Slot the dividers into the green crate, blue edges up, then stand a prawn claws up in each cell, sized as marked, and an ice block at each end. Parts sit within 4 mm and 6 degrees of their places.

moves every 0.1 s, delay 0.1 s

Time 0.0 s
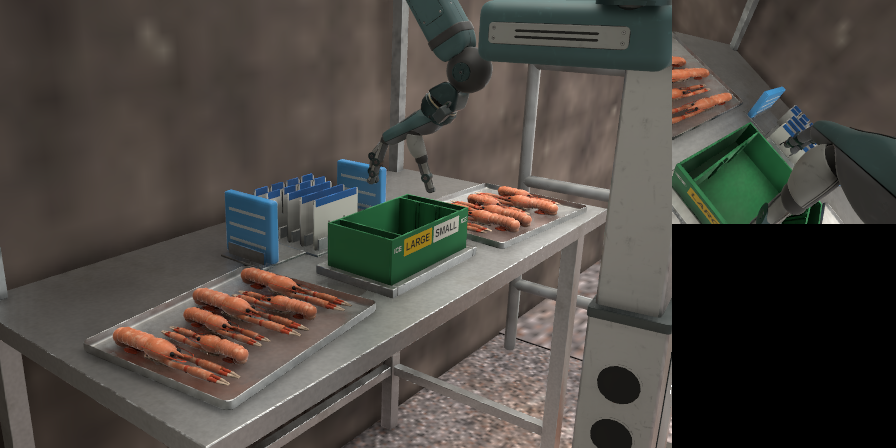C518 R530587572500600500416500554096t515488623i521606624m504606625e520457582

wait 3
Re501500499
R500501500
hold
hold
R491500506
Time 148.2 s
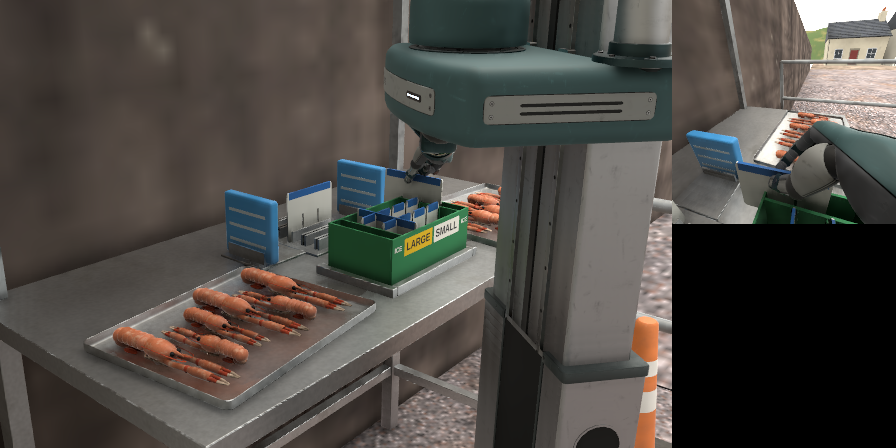C518 R540594607454575547572500570000t515538625i516557626m506544575e545468557

Rt500505500i501495500
Rt500502500i500497500
Rt501505498i501495498m501499498
Rm501500497
Rt500508498i501494498
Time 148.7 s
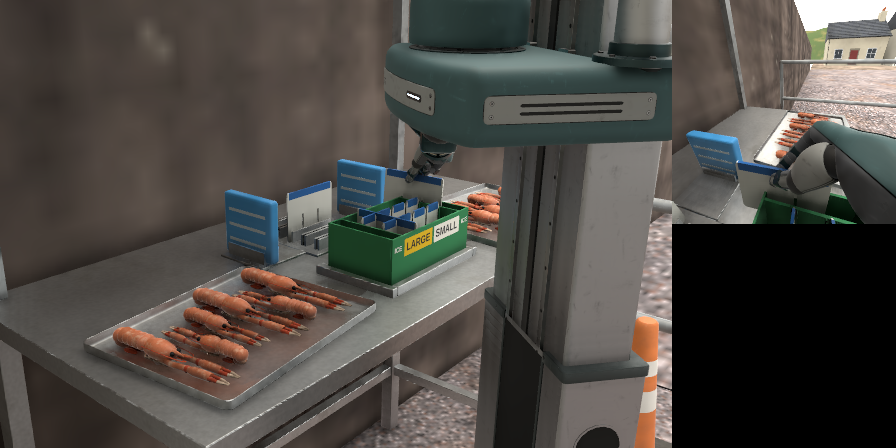C518 R540594607454575547572500570000t515540625i517555626m506544573e545468557

Rm500500497
hold
Rt501506498m500500497
hold
R500497500
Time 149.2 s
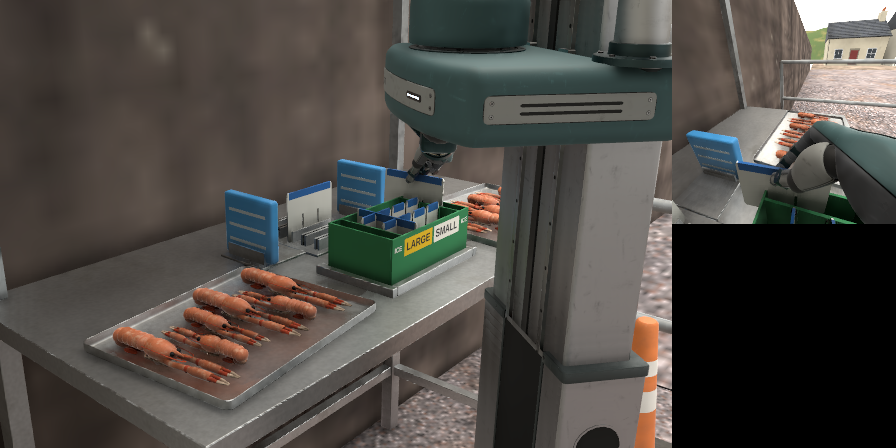C518 R540594607454575547572500570000t515541625i516555626m507544569e545468557

R500492500
R500488500
R500485500
R500481500
R500476499m500500499
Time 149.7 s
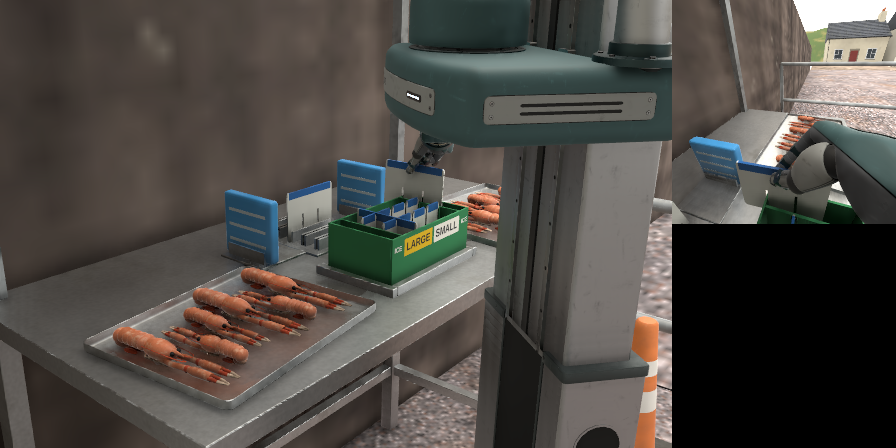C518 R540587607454575547572500570000t515541625i516555626m507544569e545462555

R500473500
R499471500
R497475493
R494482480499499501500
R490490469498499501500
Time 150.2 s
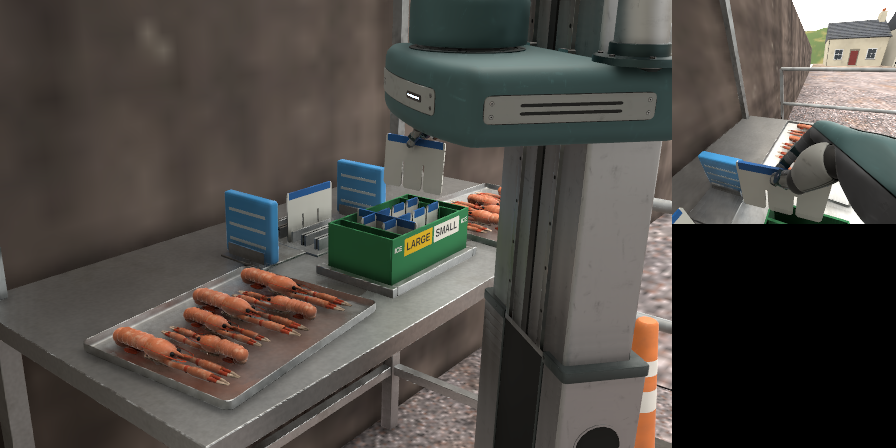C518 R539574603454575546571501570000t515541625i516555626m507544568e544448548

R488495462497499502500
R488499459497499502500
R488500460498499502500
R489503468498499502500
R492509480
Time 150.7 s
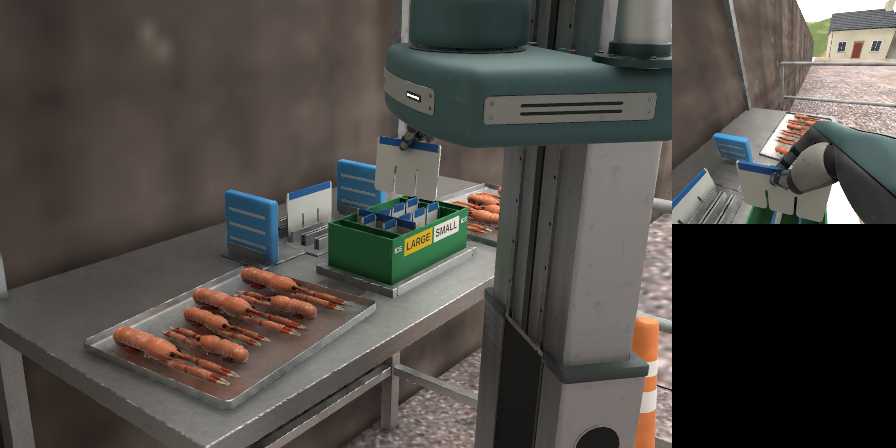C518 R533573582451576543570506571000t515541625i516555626m507544568e541446547

R496510490
hold
R499501499
hold
hold
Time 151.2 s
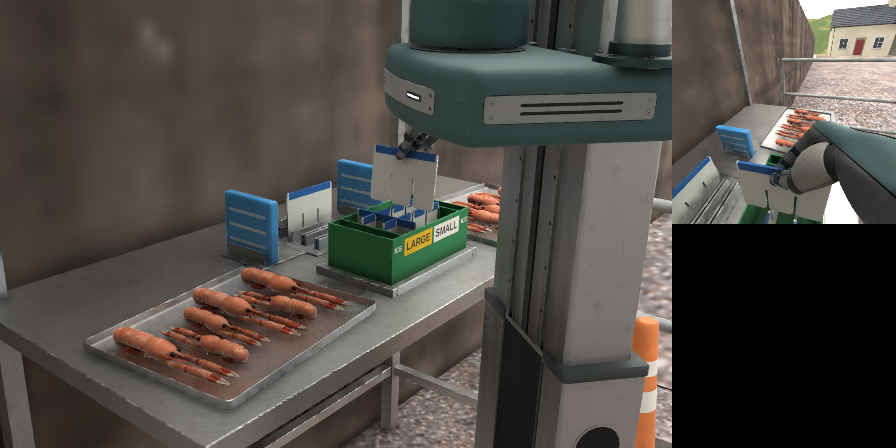C518 R532575580450576542570507571000t515541625i516555626m507544568e540449549

R499505500498500501500
R499509499497501502500
R499510499
R500510499
R500509500499500500500
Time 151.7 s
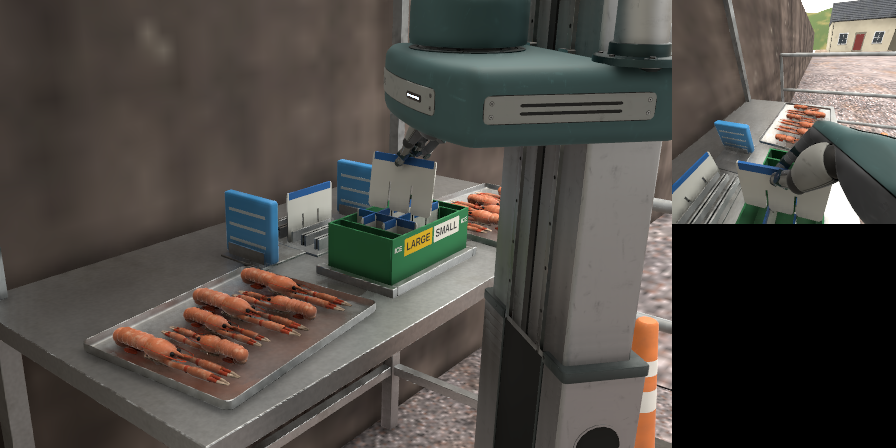C518 R531580579449576540570510570000t515541625i516555626m507544568e540452551

R500510500
R500512500
R500515500
R500517500
R500518500
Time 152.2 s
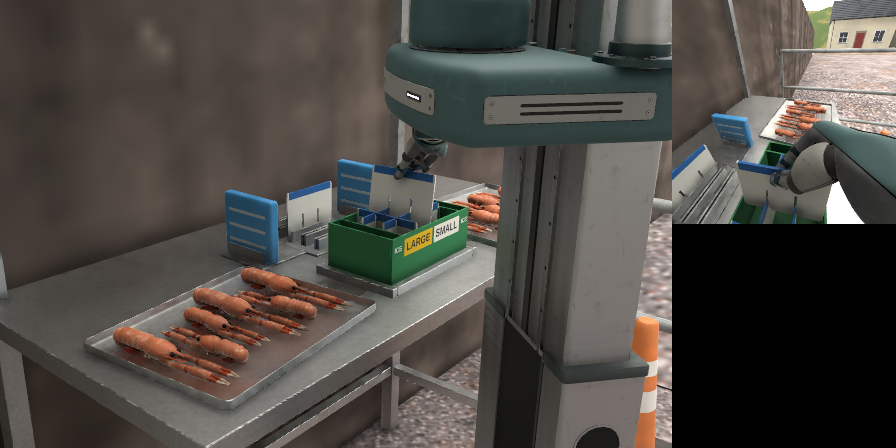C518 R531587579449576540570510570000t515541625i516555626m507544568e540460554

R500515500
R500511500
R500508499
R499508498
R499507498
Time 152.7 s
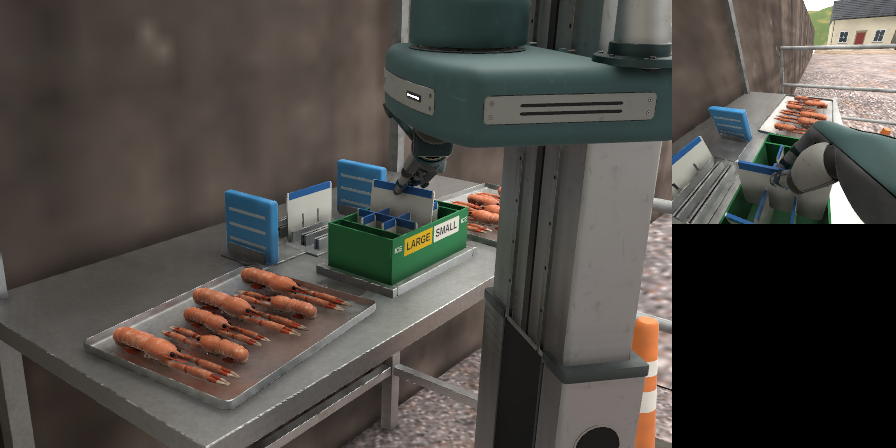C518 R531593579449576540570510570000t515541625i516555626m507544568e540466557

R498507498500500500500
R499504499
hold
R500500499
hold
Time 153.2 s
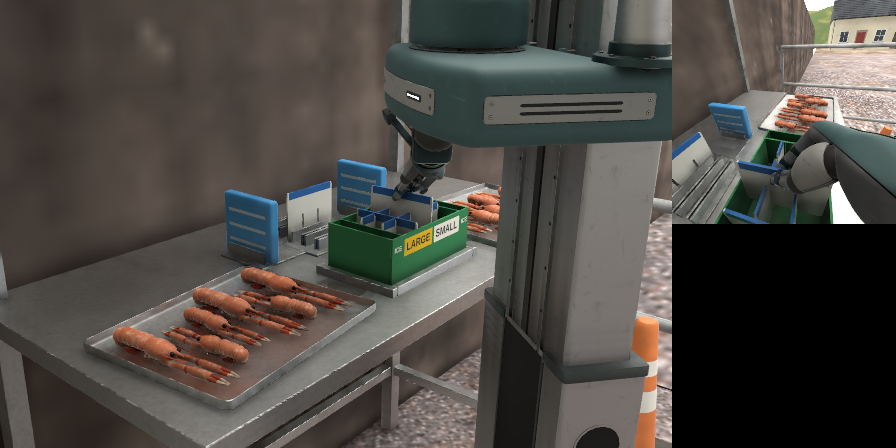C518 R531595578449576540570510571000t515541625i516555626m507544568e540469558

hold
hold
R500509500
R500518500
R500519500
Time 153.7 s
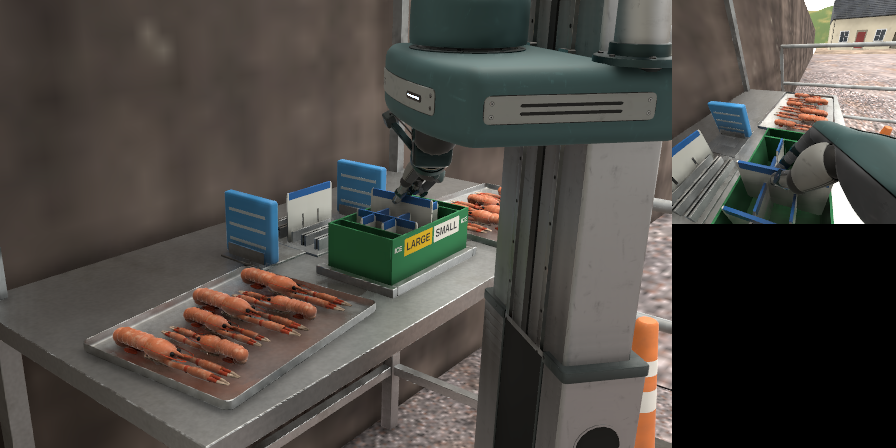C518 R531599578449576540570511571000t515541625i516555626m507544568e540473559

R500516500
R500512499500500500500
R500509500
hold
hold
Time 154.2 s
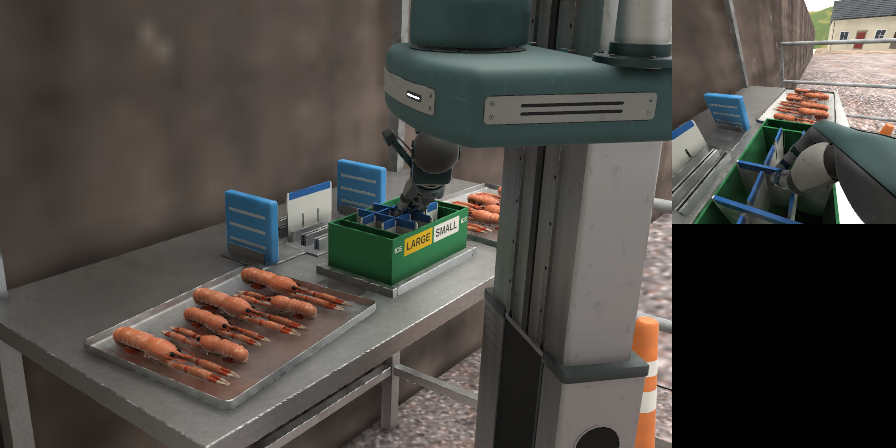C518 R531604578449576540570510571000t516541625i516554626m507544567e540479560

hold
R500500501500500500500
hold
hold
hold
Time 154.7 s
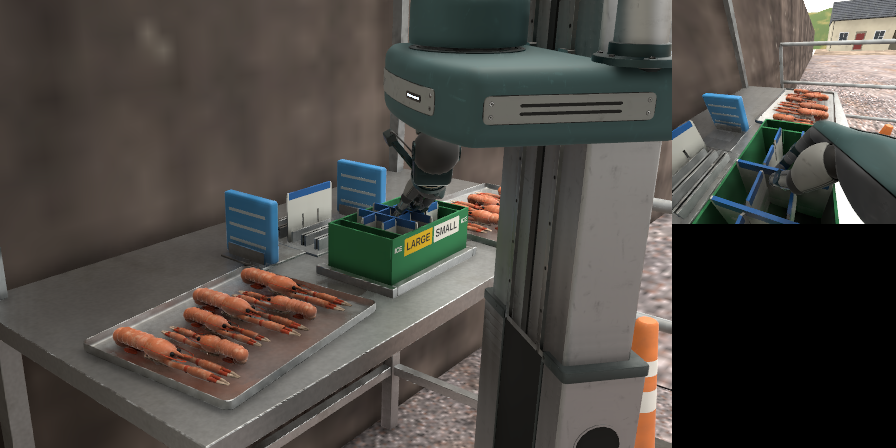C518 R531604578449576540570510570000t516540625i516554626m507544567e540479560

hold
R500500500
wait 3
Rt500505499i500496499
Rt500502500i500499500
Rt500499500i500501500
Rt500497500i500503500
Rt500495499i500505499
Rt500492499i499508499m500500502
Rt500494499i499505500m500501504
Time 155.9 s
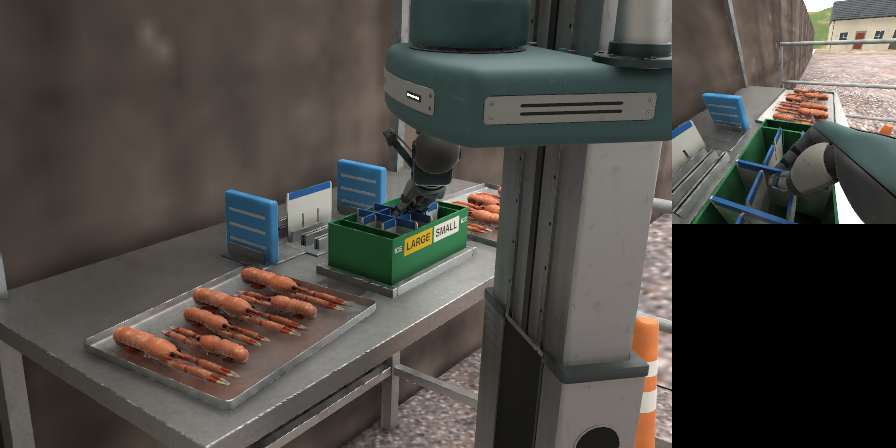C518 R531604578449576540570510570000t516536625i516558625m507544568e540479560

hold
R500499500t500499500m500500502
R498494500m500500502
R496487500t500501500
R497481500m499500502
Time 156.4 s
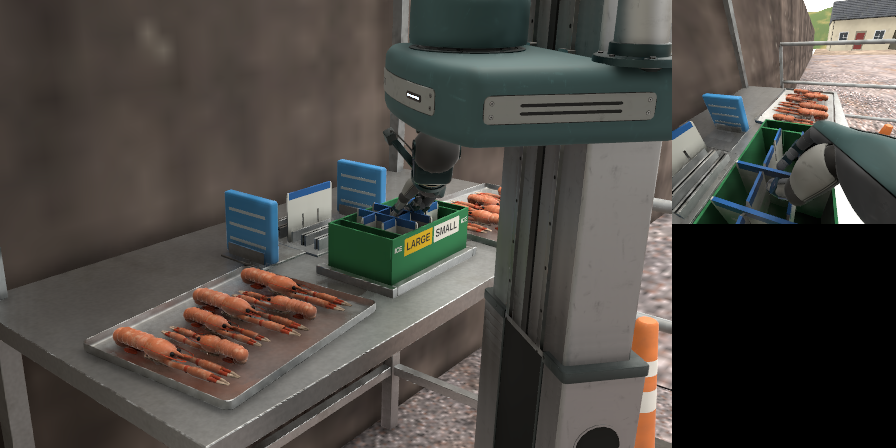C518 R531602578449576540570510571007t515531624i515562626m507544572e540476559

R499477500
R500480499499500500500
R500485499m500499501
R499492500
hold
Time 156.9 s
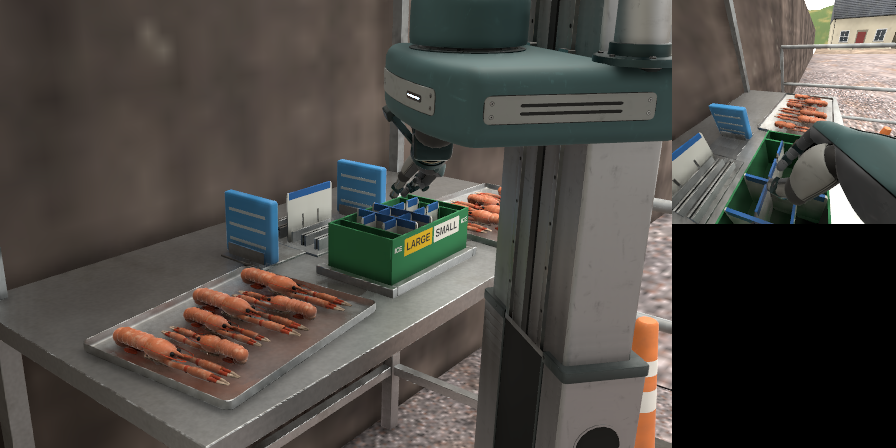C518 R531592578449576539570511571005t516532624i515562626m506544574e539466557

hold
R500500500
hold
B497500503
B491500508
B483500514
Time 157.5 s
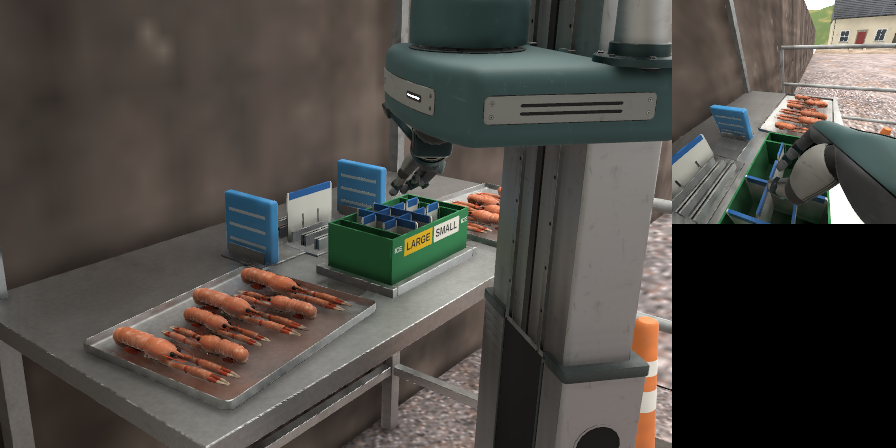C518 R530592578448576539570511571005t516532624i515562626m506543574e540466557

B476500520
B470499525
B464499531
R499500500 B458499534
B452498539
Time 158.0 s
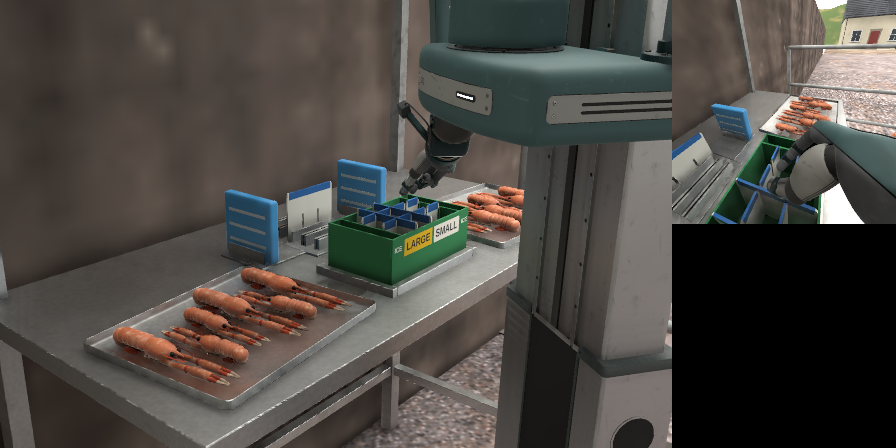C518 R537592579445576534563511577005t516532624i515562626m506543574e549466559

B447498544
B443498546
B438497550
B435497554
B432496555
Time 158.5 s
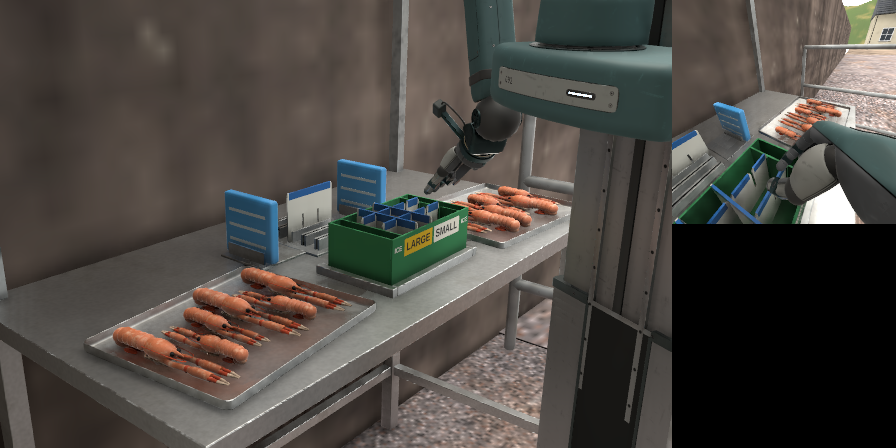C518 R549592582440576524548511587005t516532624i515562626m506543574e565466565

B430496557
B429496558
B428496558
B427496559
B427496559
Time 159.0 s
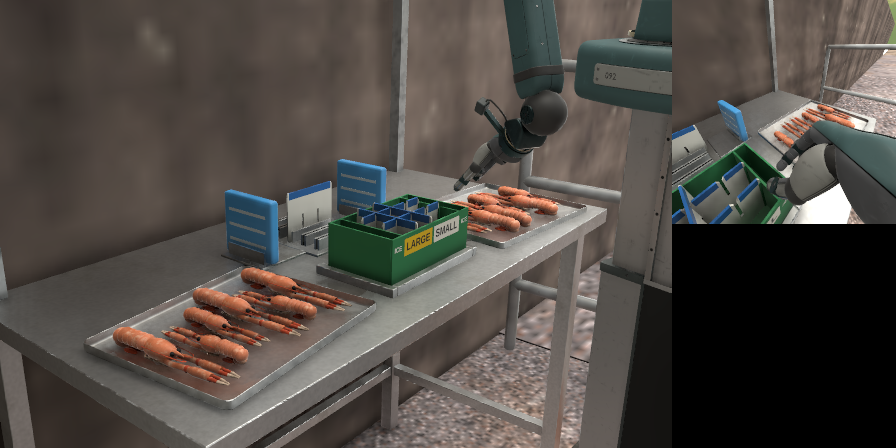C518 R563592589436576510528511595005t516532624i515562626m506543574e583466576

B428496558
B430496557
B432496555
B436496552
B439497549
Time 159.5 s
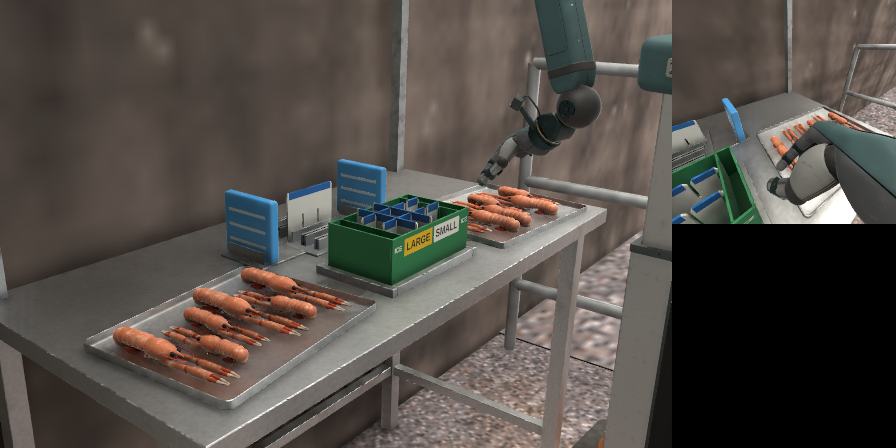C518 R576592600435576496507511599005t516532624i515562626m506543574e597466590

B444497545
B448497542
B453498538
B458498532
B465498528
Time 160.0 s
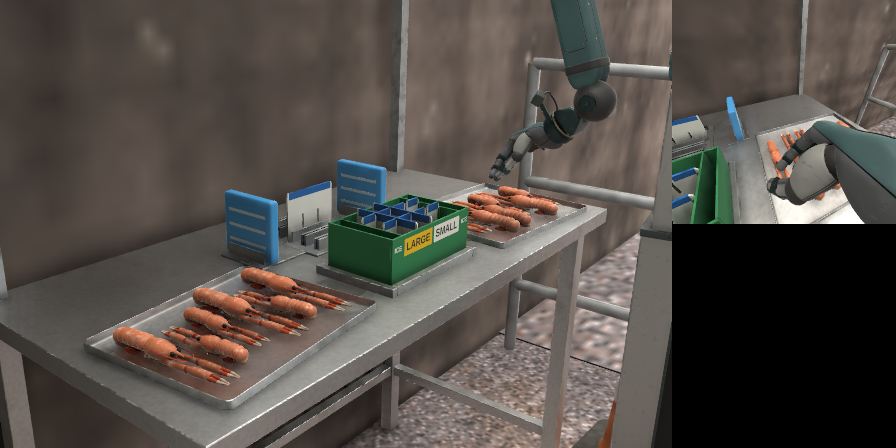C518 R583592609437576486490511599005t516532624i515562626m506543574e606466603

B471499523
B477499516
R500500500 B484499511
B491499507
hold
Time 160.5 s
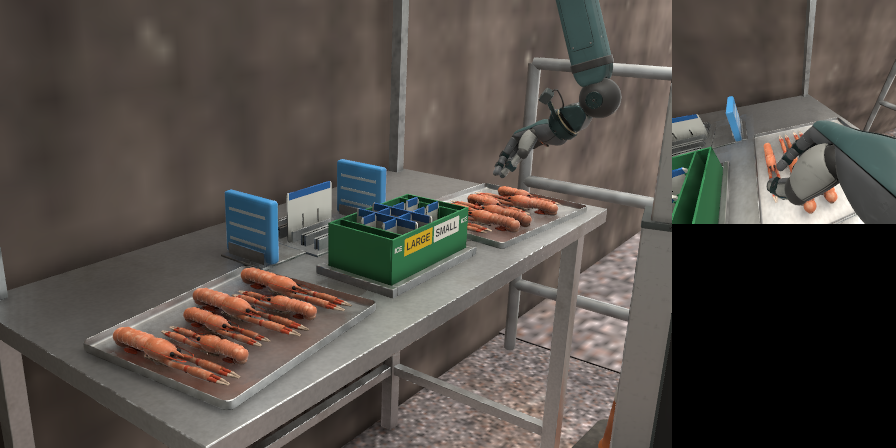C518 R586592614438576481484511598005t516532624i515562626m506543574e609466609

hold
hold
hold
hold
hold
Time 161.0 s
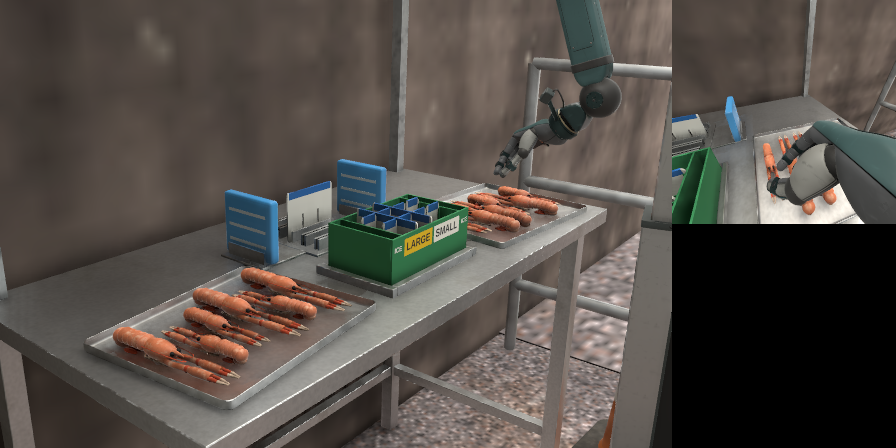C518 R586592614438576481483511598005t516532624i515562626m506543574e609466609

hold
hold
hold
R495490503t500498500i500502500 B500500500
R487480506500499500500
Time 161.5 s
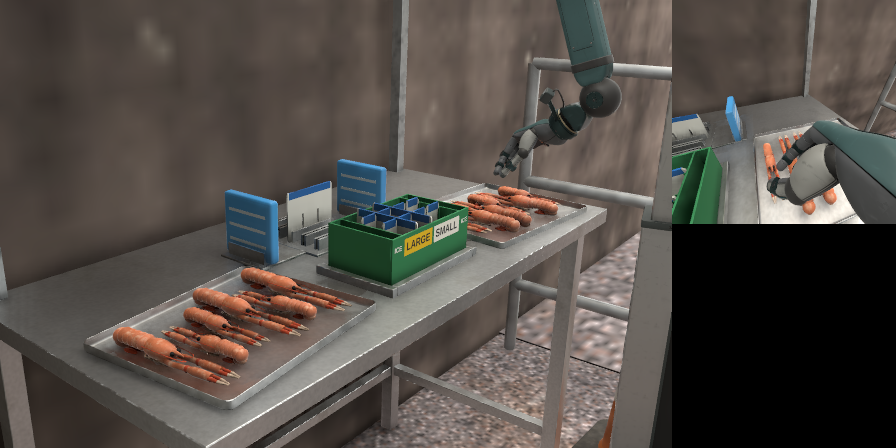C518 R585591614438576481483511598006t515532624i515562626m506543574e609464608

R474479510501497499500
R462484513501495499500
R453491514502495499500
R450497514502494499500
R449500512502494499500
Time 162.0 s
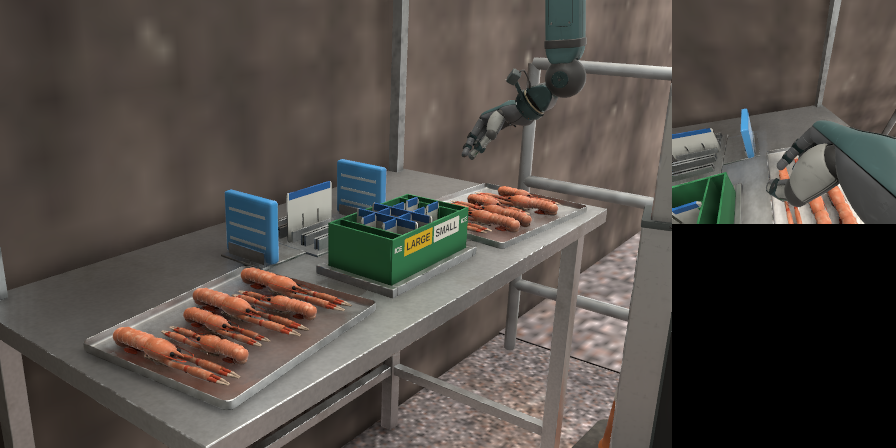C518 R565584621441578478475509597008t515530624i516563626m506543574e610455602

R449502510502494499500
R448503509502494499500
R448503507502494499500
R448502505502494499500
R448501503502494499500
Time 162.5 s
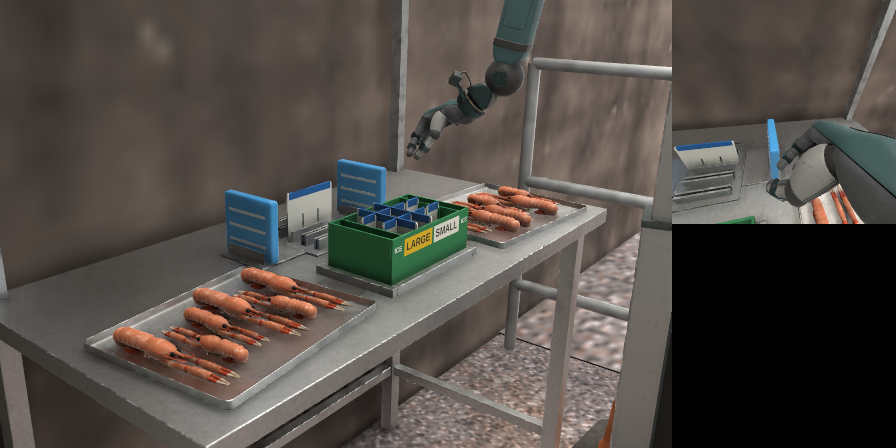C518 R536586625446580474464506593008t515530624i516563626m506543574e604461598

R448498501503493499500
R448496499503493499500
R449495497502494500500
R449494494502494500500
R449494491503493500500
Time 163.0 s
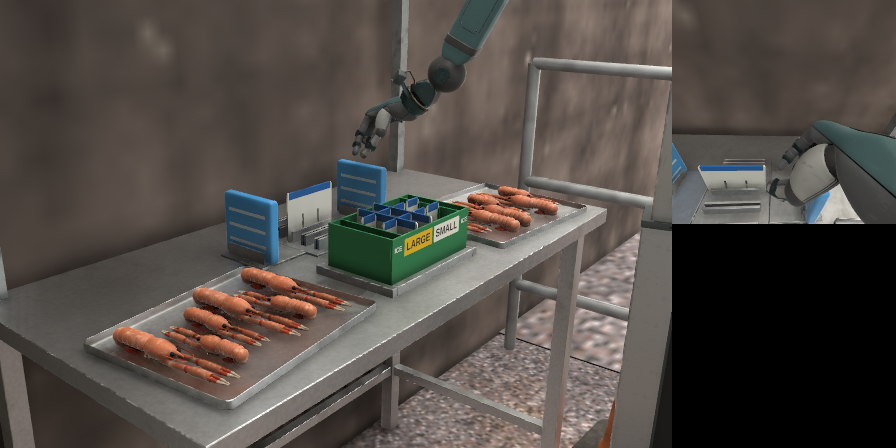C518 R508584624451582471453503588008t515530624i516563626m506543574e598471594

R450497488503493499500
R454504487503493499500
R461512487502494500500
R477519490501496501500
R491520495501498501500
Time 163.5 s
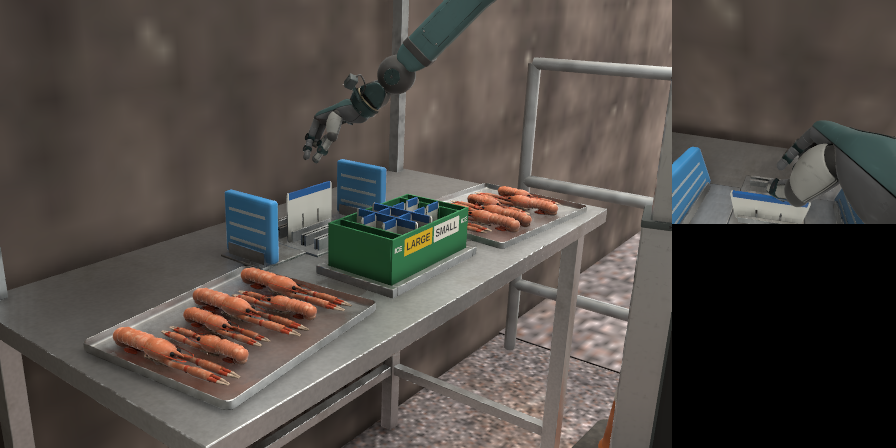C518 R487588617456584469443501582008t515530624i516563626m506543574e593489589

R498513499
hold
hold
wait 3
R501500500
hold
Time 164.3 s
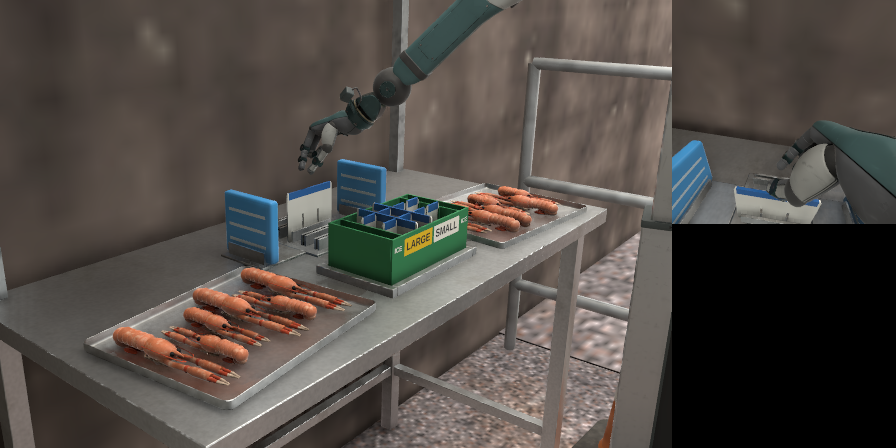C518 R486591617455584469443500582008t515530624i516563626m506543574e593493589

hold
hold
R502511500
R504521500
R504524500
R502520500
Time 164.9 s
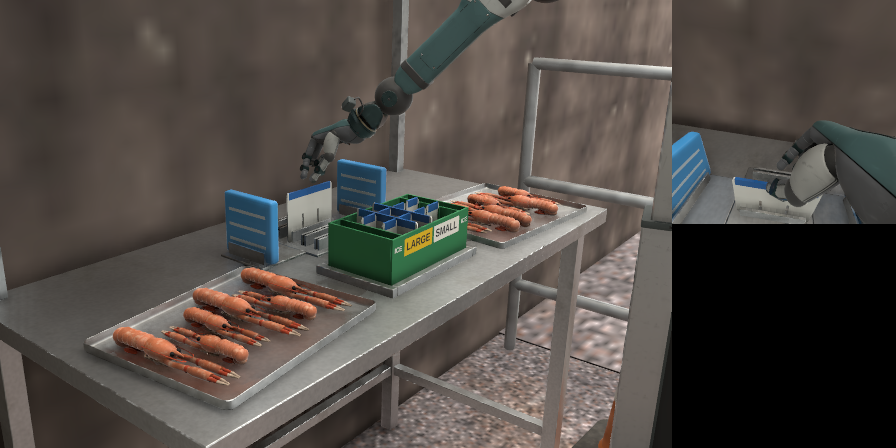C518 R487598617455584469443500582008t515530624i516563626m506543574e594499589

R502517500
R501514500
R500508500
hold
hold
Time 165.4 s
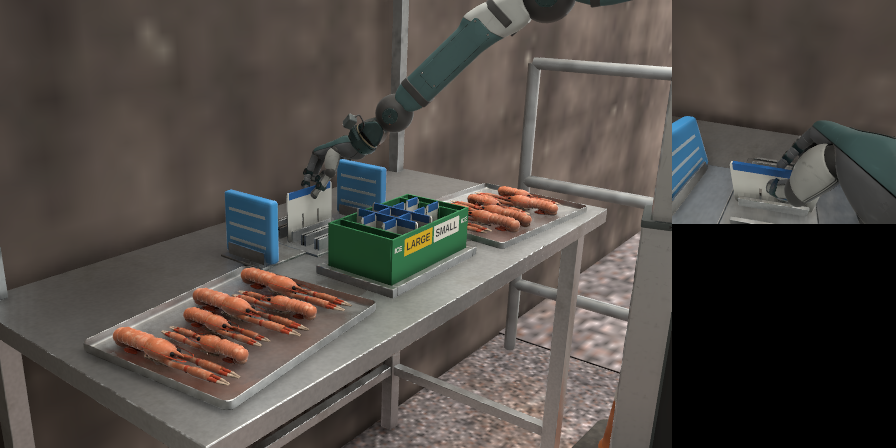C518 R488604617455584469443500582008t515530624i516563626m506543574e594506588

Rt500505500i501494500
hold
Rt499505500i500494500
Rt500505500i500494500
Rt500504500i500494500
Rt500504500i501494499
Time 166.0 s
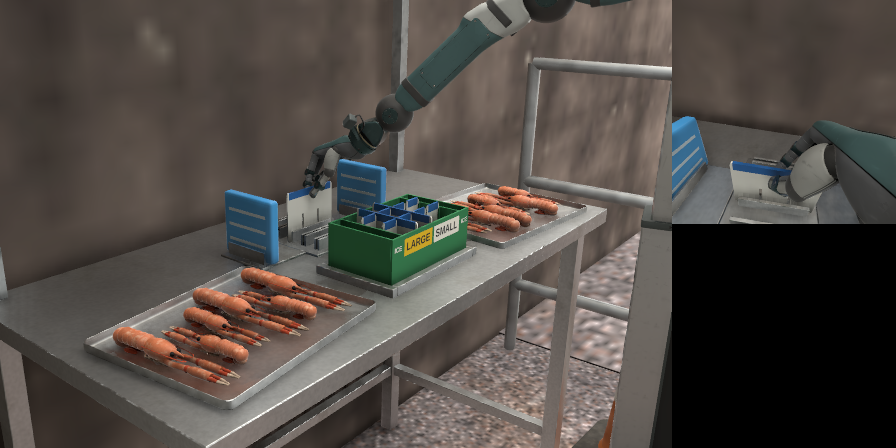C518 R488604617455584469443500582000t515537624i516556626m506543574e594506588

Rt500505500
Rt500503499i501495499
Rt501505498i501494498m500500497
Rt500506498i501492498
Rm500500497
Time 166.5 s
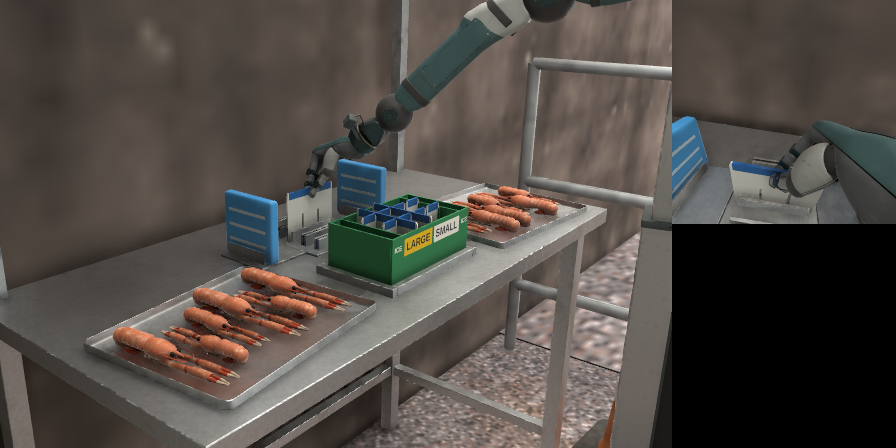C518 R488604617455584469443500582000t515538625i517552626m506543573e594505588

R500498501m500500497
R500490500
R500479500t501506498m500500497
R500468500
R501462500
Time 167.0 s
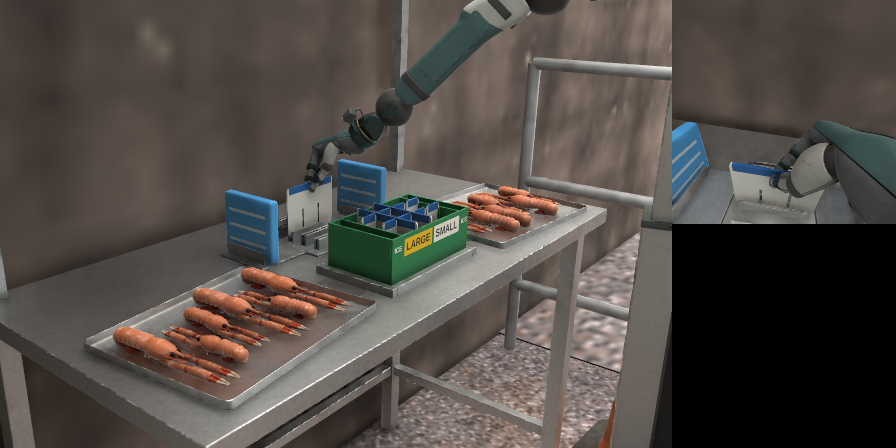C518 R488598617455584469443500582000t515539625i516552626m506543568e593496589

R500459500
R500459500
R500459500
R500461499
R500468499
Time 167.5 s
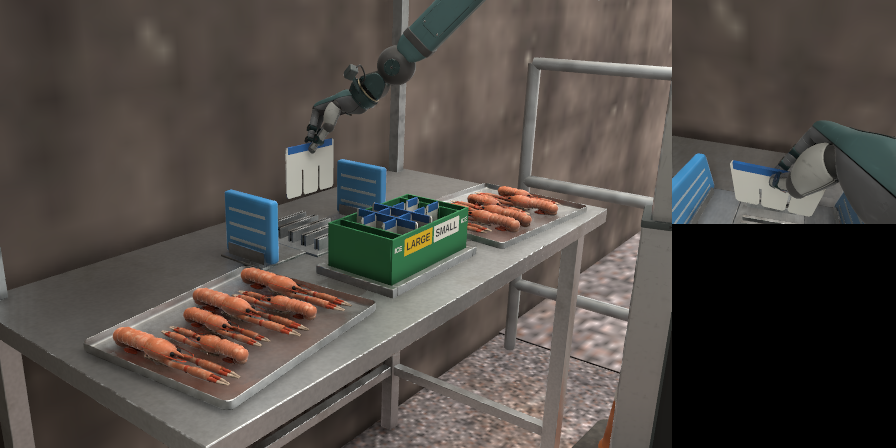C518 R488576617455584469443499582000t515538625i516552626m506543568e595476588

R500477499
R499488500
R499496500
hold
hold
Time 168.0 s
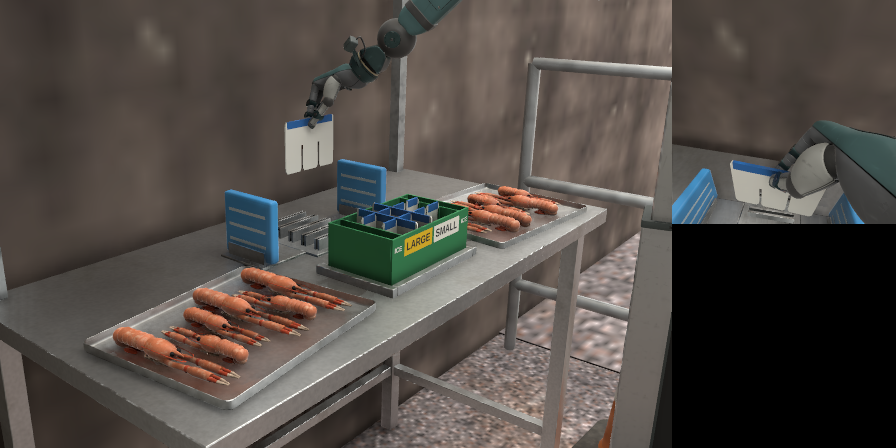C518 R488568617455584469443500582000t515538625i516552626m506543568e596472588

hold
B503500497
B509500492
B517500486
B524500482
